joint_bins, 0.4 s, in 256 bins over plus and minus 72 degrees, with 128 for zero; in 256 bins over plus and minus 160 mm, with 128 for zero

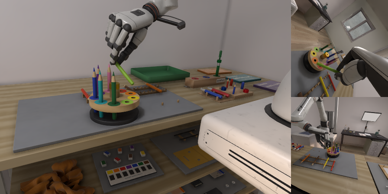R joints 1 25 106 -95 -89 52, 557 198 158, 21 39 -90, -45 85 27, 0, tips 21 52 176, 23 79 178, 10 64 89, -15 61 80, -31 59 73. Torso joints 507. Base. Camera -51 464 273, 79 -50 -35, -52 -85 4

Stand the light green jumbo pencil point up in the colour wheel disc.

134 119 149 144 107 78 0 128 128 128 128 128 128 128 128 128 128 128 128 128 128 128 128 128 128 128
